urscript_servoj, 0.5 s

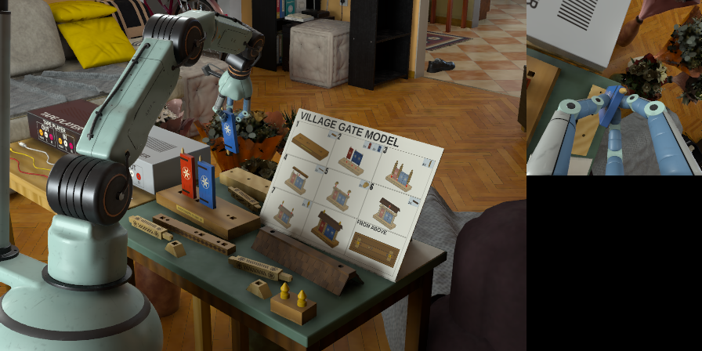R joints -10 39 59 21 59 18, 651 202 194, 19 38 -91, 95 -32 7, 11, tips 0 -16 146, 10 7 145, -10 7 145. Torso joints 210. Base. Camera -877 -978 812, 76 53 -38, 57 -82 -1
servoj([-0.1749, 0.6810, 1.0245, 0.3746, 1.0241, 0.3199])
rq_move(236)
set_thumb([0.000, -0.016, 0.146])
set_index([0.010, 0.007, 0.145])
set_middle([-0.010, 0.007, 0.145])
set_torso([0.210])
set_base([0.000, 0.000, 0.0000])

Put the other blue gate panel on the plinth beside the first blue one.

servoj([-0.2362, 0.6290, 0.9735, 0.1364, 1.1949, -0.1935])
rq_move(255)
set_thumb([0.000, -0.008, 0.143])
set_index([0.007, 0.000, 0.142])
set_middle([-0.008, 0.001, 0.142])
